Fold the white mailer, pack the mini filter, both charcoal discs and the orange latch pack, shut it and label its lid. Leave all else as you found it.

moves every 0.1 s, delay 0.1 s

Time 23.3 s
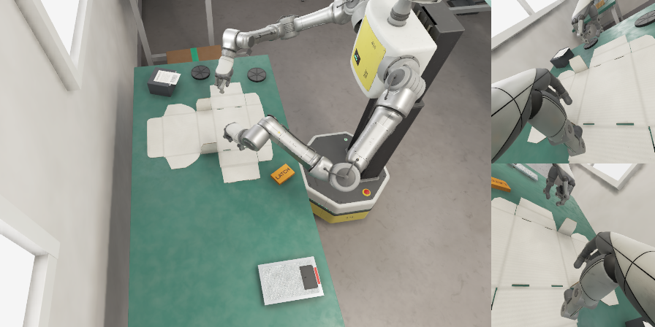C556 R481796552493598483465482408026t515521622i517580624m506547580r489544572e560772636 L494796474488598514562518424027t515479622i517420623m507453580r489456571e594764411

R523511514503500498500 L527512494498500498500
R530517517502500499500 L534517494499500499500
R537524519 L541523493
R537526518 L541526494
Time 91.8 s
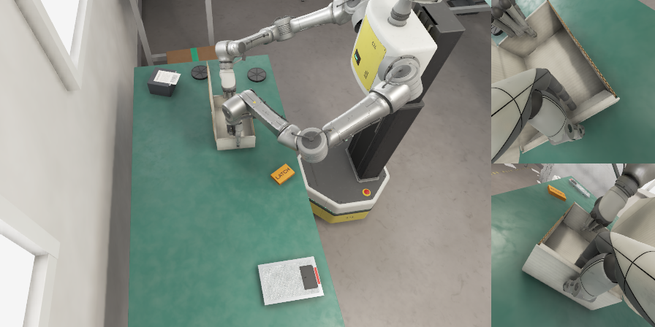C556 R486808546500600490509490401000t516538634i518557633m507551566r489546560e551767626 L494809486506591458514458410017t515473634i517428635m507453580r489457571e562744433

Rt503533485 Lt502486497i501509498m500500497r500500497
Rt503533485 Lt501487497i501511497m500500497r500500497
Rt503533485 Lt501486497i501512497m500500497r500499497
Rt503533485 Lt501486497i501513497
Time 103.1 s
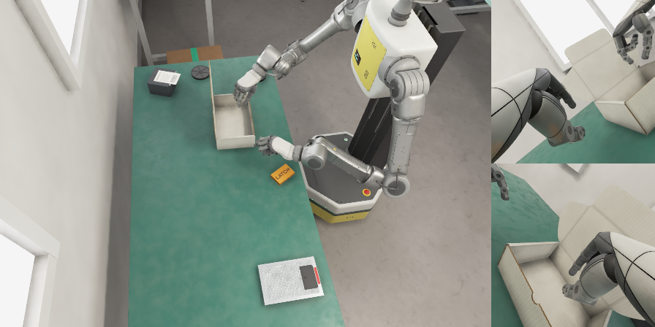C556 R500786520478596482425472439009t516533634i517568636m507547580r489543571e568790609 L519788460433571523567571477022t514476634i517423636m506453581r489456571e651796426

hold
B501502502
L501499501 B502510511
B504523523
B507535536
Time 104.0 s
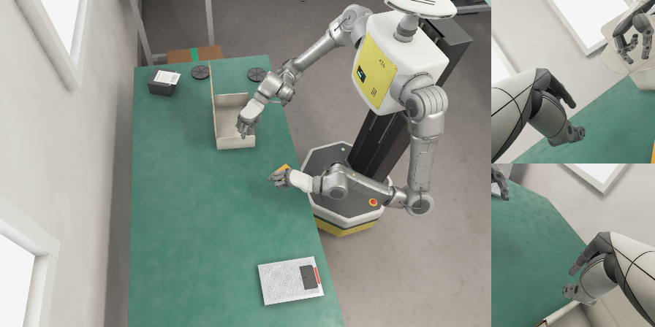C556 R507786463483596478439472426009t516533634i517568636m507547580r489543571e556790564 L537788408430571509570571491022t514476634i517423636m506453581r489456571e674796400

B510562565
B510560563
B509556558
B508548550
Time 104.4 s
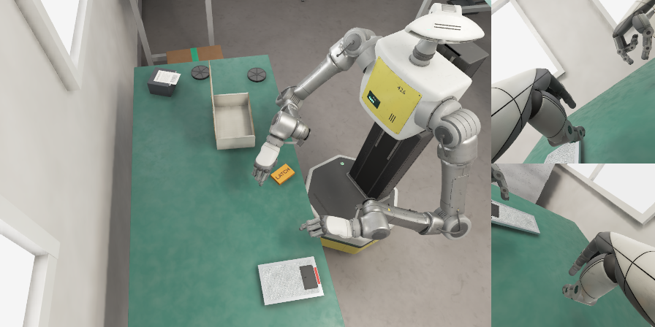C556 R522786415486596476452472417009t516533634i517568636m507547580r489543571e554790529 L562788366429571498570571503022t514476634i517423636m506453581r489456571e694796384

B507538540
B506527528
B503515515
hold
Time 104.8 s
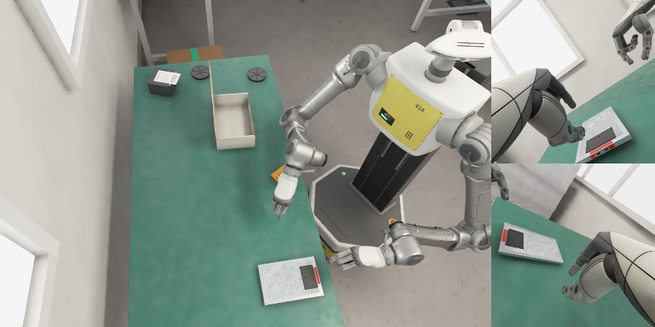C556 R537786386489596475461472412009t516533634i517568636m507547580r489543571e556790497 L581789342430570490570571511022t514476634i517423636m506453581r489456571e714796372

hold
hold
hold
hold
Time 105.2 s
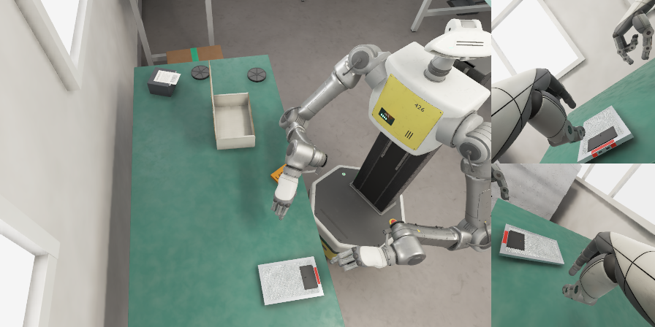C556 R536786387489596474461472412009t516533634i517568636m507547580r489543571e556790497 L581788342430571489570571510022t514476634i517423636m506453581r489456571e714796372

hold
hold
hold
R496503489 L500514501
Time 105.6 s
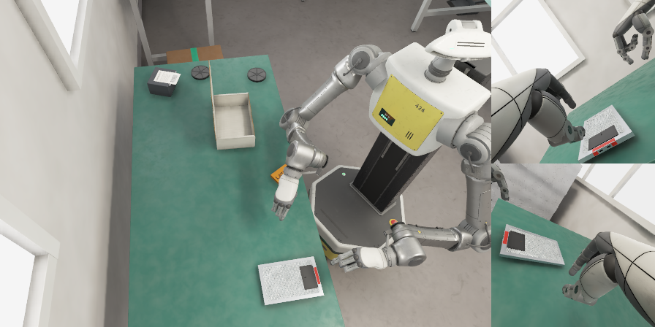C556 R537786386489596474461472412009t516533634i517568636m507547580r489543571e556790497 L581788342430571490570571511022t514476634i517423636m506453581r489456571e714796372

R491508475 L500529500
R488512464 L501533499
R486513459 L501528500
R486513457 L501516501
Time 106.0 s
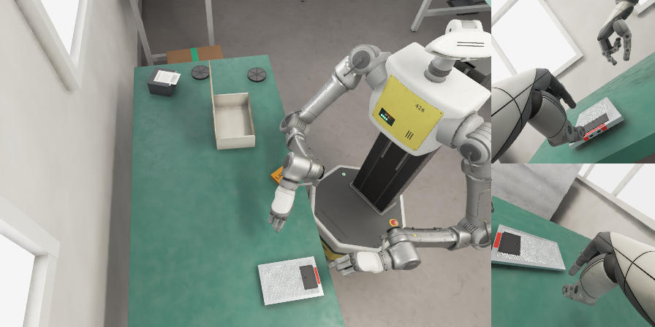C556 R532791372489596475461473412009t516533634i517568636m507547580r489543571e556787486 L581801342430571490570571510022t514476634i517423636m506453581r489456571e716797375

R486513456e499486465 L500505502
R486514456e491478468
R485514457e485472470
R484512459e489471468
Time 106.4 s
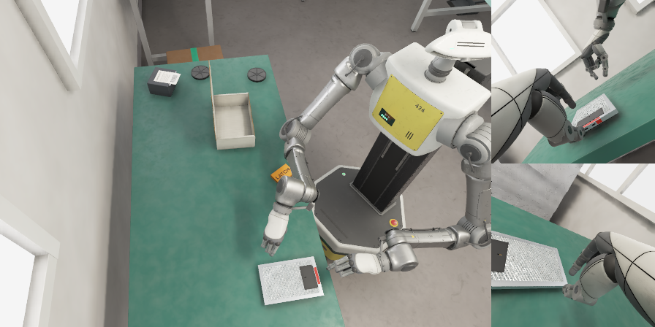C556 R526798352489596475461473412009t516533634i517568636m507547580r489543571e553778472 L581803342430571490570571511022t514476634i517423636m506453581r489456571e716797376

R486511461e499476465
R489509468499501501500 L501498501
R492507476
R495503487
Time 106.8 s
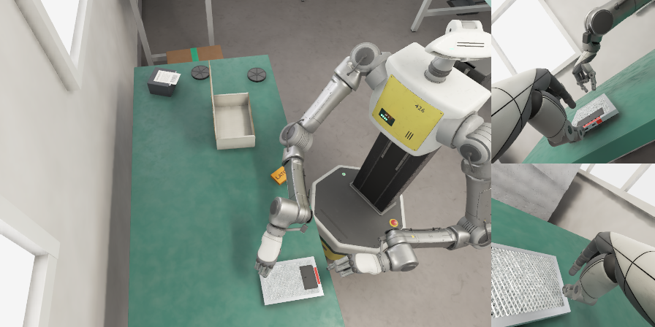C556 R521802339489596475461473412009t516533634i517568636m507547580r489543571e553771461 L581803342430571490570571511022t514476634i517423636m506453581r489456571e716797376

hold
hold
hold
hold
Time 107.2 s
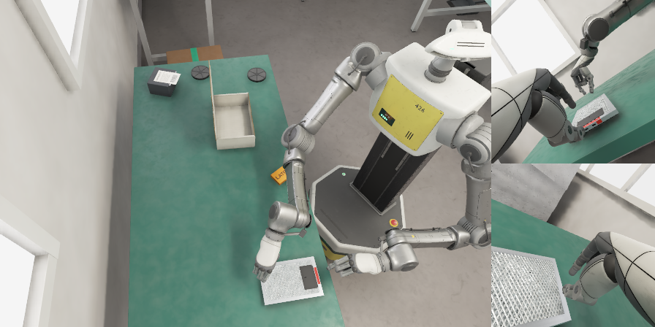C556 R520803337489596475461472412009t516533634i517568636m507547580r489543571e554769458 L581803342430571490570571511022t514476634i517423636m506453581r489456571e716797376

hold
R500499500 L500499500
hold
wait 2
R499507497 L498500501
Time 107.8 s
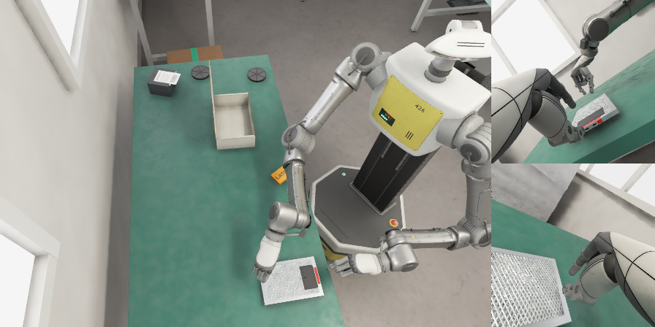C556 R520803336489596475461472412009t516533634i517568636m507547580r489543571e554769457 L581803341430571490570571511022t514476634i517423636m506453581r489456571e716797375

R498515494 L496500501
R499515495 L495500500
R500512498 L495500500
R500509501 L495500501
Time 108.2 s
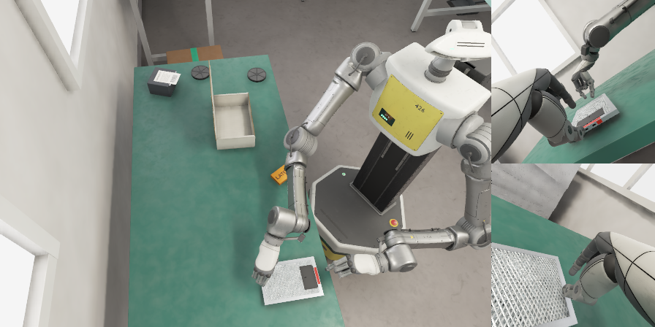C556 R519809334489596475461472412009t516533634i517568636m507547580r489543571e557769454 L579803341430571490570571511022t514476634i517423636m506453581r489456571e714798375

R500507502 L495500501
R500505501 L495501500
R500505501 L496501500
L497500500
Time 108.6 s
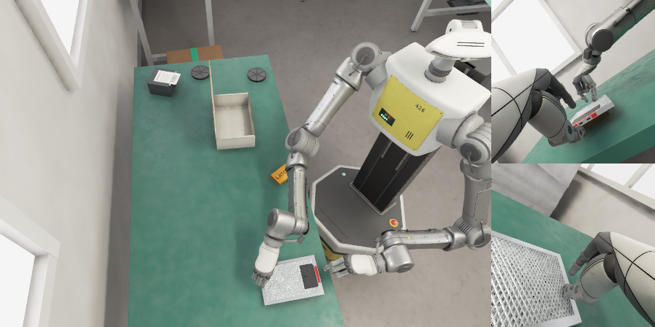C556 R519812334489596475461472412008t516533634i517568636m507547580r489543571e558769454 L577804341430571490570571511022t514476634i517423636m506453581r489456571e712798375

Rt500498501 L499499501
hold
hold
L492502499
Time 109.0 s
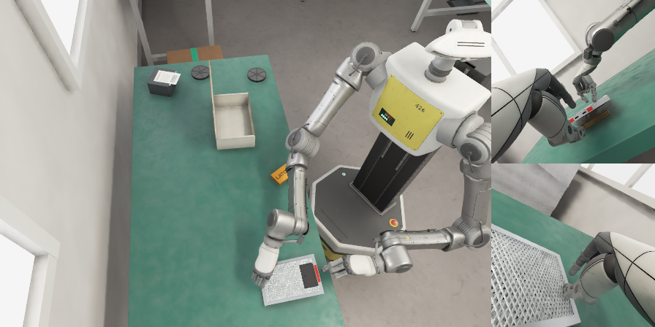C556 R519812334489596475461472412007t516534634i517568636m507547580r489543571e558769454 L577804341430571490570571510022t514476634i517423636m506453581r489456571e711798375

Rt499497501 L483506498
L477507498
Rt499496501 L476505498
L478504498
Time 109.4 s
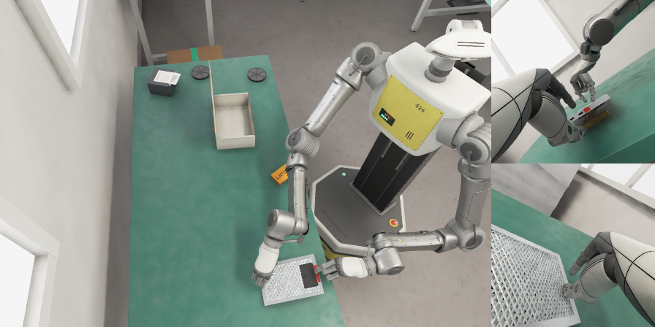C556 R519812334489596475461472412008t516534634i517568636m507547580r489543571e558769454 L568807339430571490570571510022t514476634i517423636m506453581r489456571e703800373

L482503498
Rt499496501 L490501499
Rt499495501 L497500501
hold
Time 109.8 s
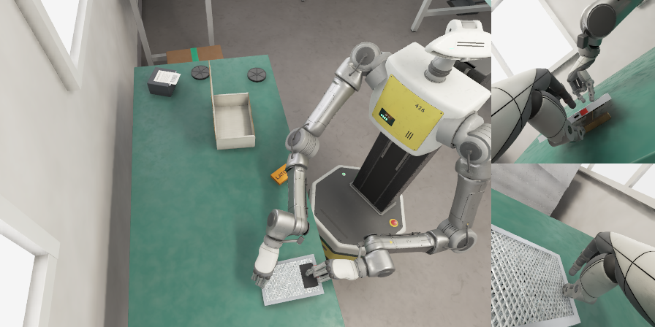C556 R519812334489596475461472412008t516534634i517568636m507547580r489543571e558769454 L563808338430571490570571511022t514476634i517423636m506453581r489456571e698801373

Lt500499500i499503500
Lt501495500i500506500
Rt499495501
Li500507499
Rt499494501 Lt501497500i500506499
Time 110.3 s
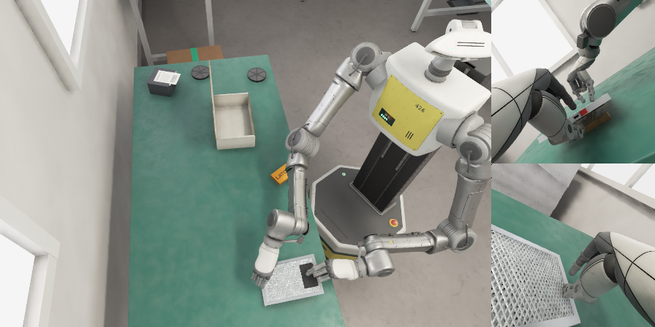C556 R519812334489596475461472412008t516534634i517568636m507547580r489543571e558769454 L563808338430571490570571511015t515472634i517428636m506453580r489456571e698801373

Lt501497500i500505500
Lt501497500i500504500
Lt500497500i500504500
Rt499494501 Lt500497500i500505500
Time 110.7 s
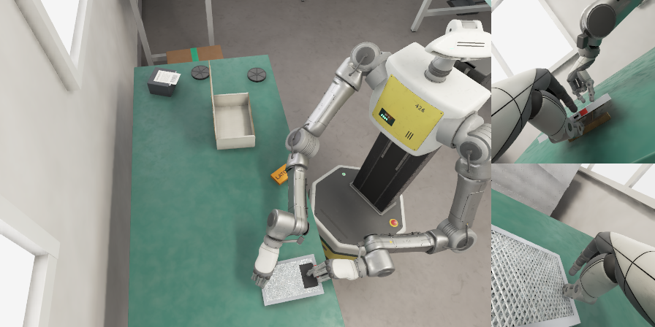C556 R519812334489596475461472412008t516533634i517568636m507547580r489543571e558769454 L563808338430571490570571511009t515469634i517434635m506453580r489456571e698801373

Lt500496500i500504500
Lt501496500i500499500
Rt499493501 Lt500498500i501504499
Lt501492498i502511497m500500497r500500498
Lt501486495i503517494r500500497
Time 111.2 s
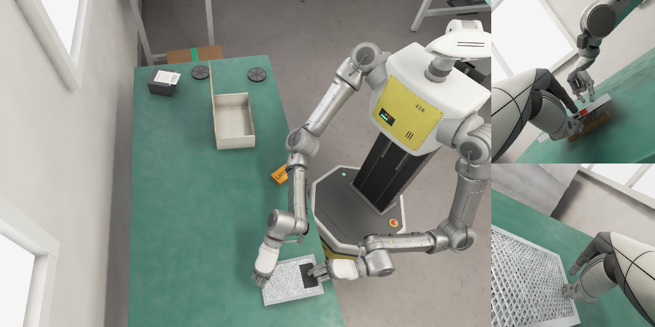C556 R519812334489596475461472412008t516533634i517568636m507547580r489543571e558769454 L563808338430571490570571511006t516466634i517435636m506453581r489456571e698801373

Lt501484494i503518493m501500496r500500497
Lt501484495i503518493m501500497r500500497
Lt501485496m500500497r500500497
Lt501486496m500500497r500500497
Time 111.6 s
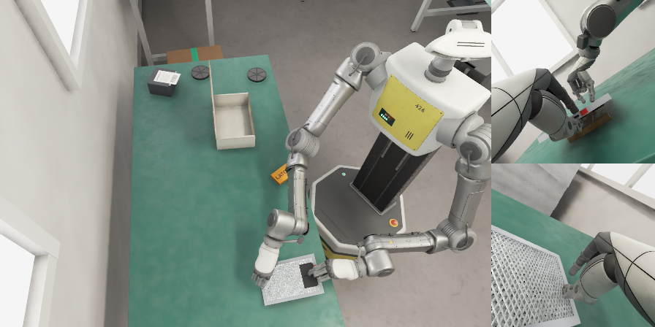C556 R519812334489596475461472412009t516533634i517568636m507547580r489543571e558769454 L563808338429570489569571510003t516464633i518438635m507453576r489456567e698801373

Lt501485496m500500497r500500497
R501501502 L500499501t501485496m500500497r500499497
R501496502 L500498501t501485496m500500497r500499497
R501489502 L500496501t501485496m500500497
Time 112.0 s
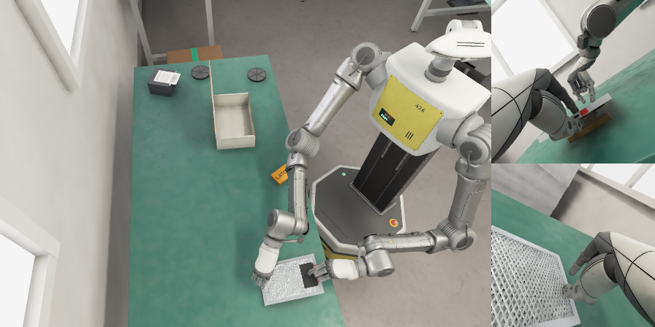C556 R519812334489596475461472412009t516533634i517568636m507547580r489543571e558769454 L563808338429570489569572511003t516464634i518438635m507453573r489456564e698801373

R500479505 L499490501t501485496m500500497r500499498
R498472510t501503499 L497484501t501486496m500499497
R494466516t501505499 L493477500t501487495r500499499
R491462521t501505499e478491517 L489472500t501488496r500499499
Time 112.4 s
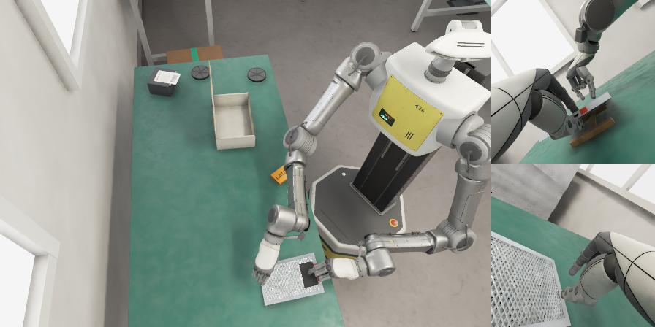C556 R518803336488596474461472412013t515528635i517568636m507547580r489543571e553769458 L562803338429570490569571511000t517462633i518439635m507452568r489455561e695800372

R486461525 L485467499500500498500t501488496
R483462528 L480464498500500497500t501489496
R480465530 L475463498500500496500t501488496i501513495
R480470530 L472464498500500495500t501489497
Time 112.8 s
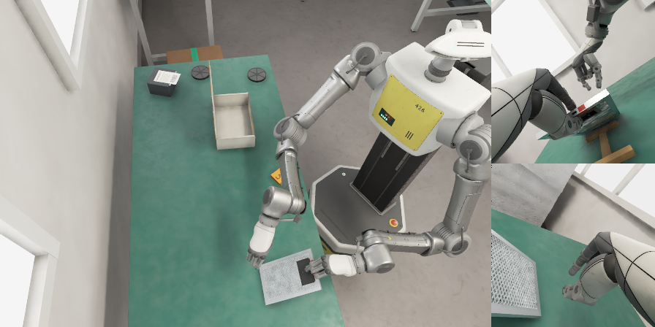C556 R512787347488596474461472412010t515532634i517568636m507547580r489543571e543765468 L554789337431572490571569511000t517459632i519444634m507452568r489454560e684797365

R487483532 L470467497501500494500t500490497i501509496
R497495535 L470468497501500494500t501490497i502509496
R501502542 L477468498500500494500t501490496i502510496
R503503547 L486468501500501495500t501490496
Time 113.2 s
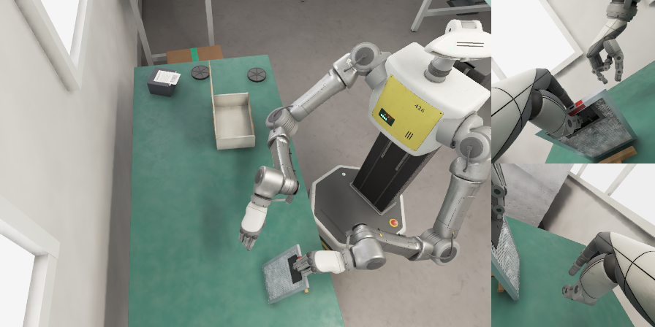C556 R508781361488596474461472412010t516532634i517568636m507547580r489543571e539767481 L541776335438578491577563512000t517458632i519445633m507452568r489454560e668789356

R503504551 L495474509500507496500t500490497e486479478
R503504551 L500482517499513496500t500491497i501511496e497477474
R503504551 L502487520499516495500t500490497e501473472
R503504551 L503488521499517495500t501489497
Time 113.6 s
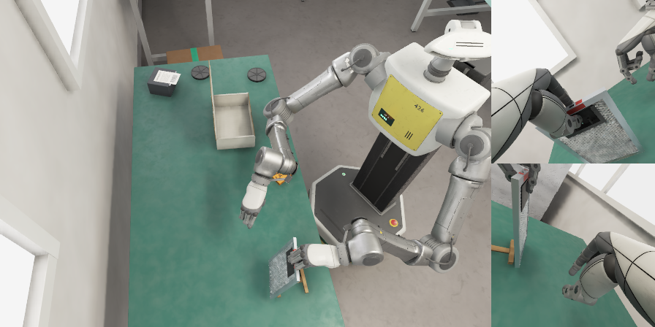C556 R509783382488596474461471413010t516532634i517568636m507547580r489543571e538773502 L539767340443582497582557501000t517458632i518445634m507452568r489454560e665779346

R502504552 L503488521500518495500t501488496i502512495
R503505552 L502488522500518495500t501488496
R503505551e504497549 L502488521500517495500t501488496
R502504549 L502488521500517495500t501488496
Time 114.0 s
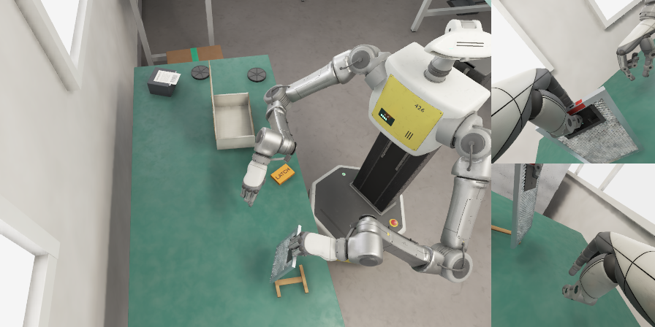C556 R510784404488596474461471412010t516532634i517568636m507547580r489543571e540774524 L540762349451586510584550479000t517458633i518445634m507452568r489454560e664767336

R502503544 L502488521501517497500t501488496
R502503537 L503488521501518499500t501488496i502513495
R502502522 L503489521502518501500t501488496
L503488520504517503500t501488496
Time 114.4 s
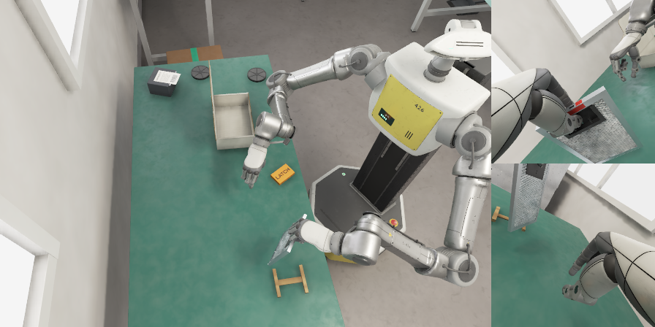C556 R510786422488596474461472412010t516532634i517568636m507547580r489543571e543772539 L541757359458588522578547458000t517458633i518445634m507452568r489454560e660759332

L503489520504517504500t501487495
L502489520504517504500t501486495
L502489521504517504500t501486495
L503489521504517504500t501486495
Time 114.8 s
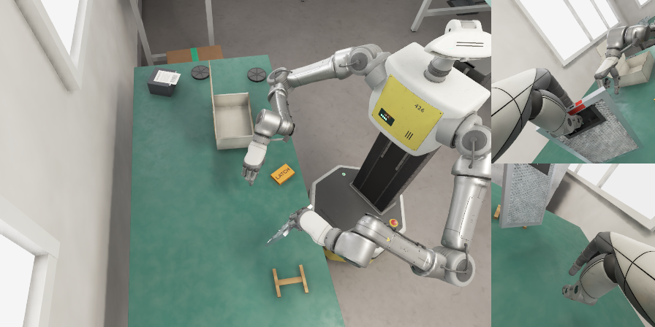C556 R510786422489596475461472412010t516532634i517568636m507547580r489543571e543772540 L542753368461584537562554443000t517458633i518446634m507452568r489454560e655757333

L503488521504517504500t501487495
L502489519504515504500t501487495i502513494
L501493512503510502500t501487495
Lt501487495
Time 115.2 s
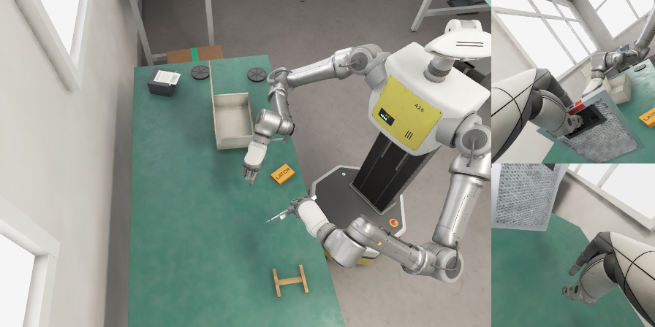C556 R510786422489596475461472412010t516532634i517568636m507547580r489543571e543772539 L542748377466580550544560433000t517458633i518446634m507452568r489454560e647757335

L502499500500500500500t501487495
L502499500t501487495
Lt501487495
Lt501486495
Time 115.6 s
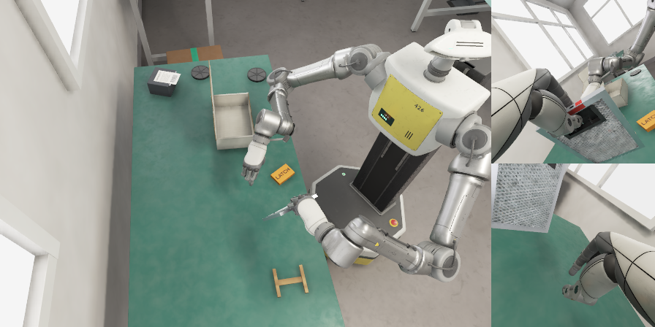C556 R510786422489596474461472412010t516532634i517568636m507547580r489543571e543772540 L543748377467580550544560433000t517458633i518446634m507452568r489454560e647757335

Lt501486495
Lt501486495
L502499500t501486495
Lt501486495
